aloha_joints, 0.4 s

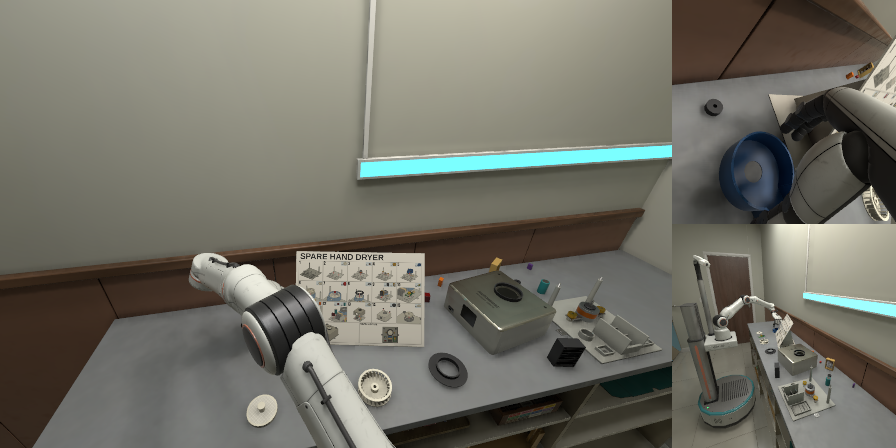R joints -27 53 60 -66 93 71, 731 191 67, -13 -7 -99, 46 -89 0, 124, tips 21 -6 176, 33 139 178, 9 139 178, -14 57 94, -30 55 85. Torso joints 541. Base. Camera 31 136 776, 86 -21 -47, -24 -97 0
[-0.470, 0.920, 1.055, -1.153, 1.628, 1.243, 0.91, 0.021, -0.006, 0.176, 0.033, 0.139, 0.178, 0.009, 0.139, 0.178, -0.014, 0.057, 0.094, -0.030, 0.055, 0.085, 0.541, 0.000, 0.000, 0.000]

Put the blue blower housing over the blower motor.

[-0.467, 0.980, 1.001, -1.151, 1.619, 1.248, 0.91, 0.021, -0.006, 0.176, 0.033, 0.139, 0.178, 0.009, 0.139, 0.178, -0.014, 0.057, 0.094, -0.030, 0.055, 0.085, 0.541, 0.000, 0.000, 0.000]
